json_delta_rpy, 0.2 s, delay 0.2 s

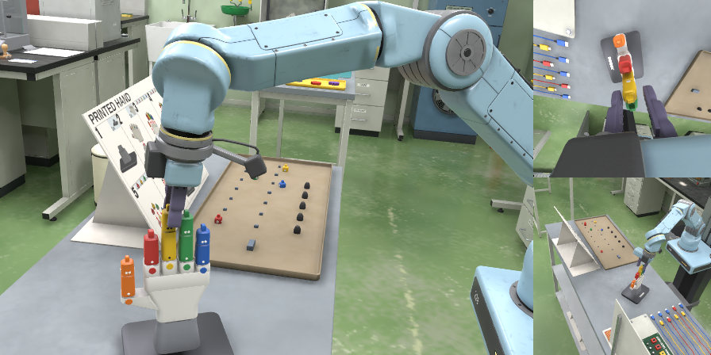R 669 271 1128, 13 -1 -99, 47 -88 7, 27. Base. Camera 465 858 1430, 14 -92 -37, -98 -17 7

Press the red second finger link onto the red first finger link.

{"arm": {"position": {"x": 1.8, "y": -27.9, "z": 20.6}, "rotation": {"roll": 0.0, "pitch": 0.0, "yaw": -0.5}}}
